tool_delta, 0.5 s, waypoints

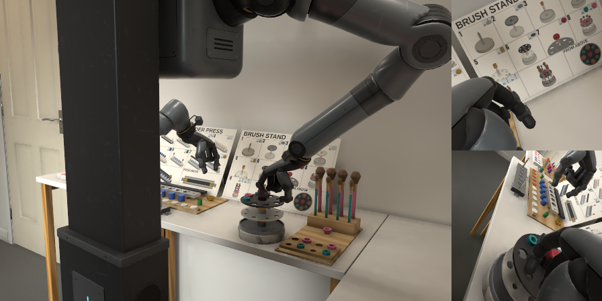R 142 312 1016, 0 100 2, -62 -2 78, 19, tips 17 22 108, 26 70 109, 6 44 74, -13 40 66. L -52 274 1246, 20 97 -16, -54 -2 -84, 20, tips 17 -21 123, 26 -71 124, 6 -44 75, -13 -40 67. Base. Camera 1250, 0 17 99, 100 -1 0

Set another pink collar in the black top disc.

R393370591498502505501t500500500i500500500m500500500r500500500 L499499500500500500499t500501500i500501500m500500499r500500500
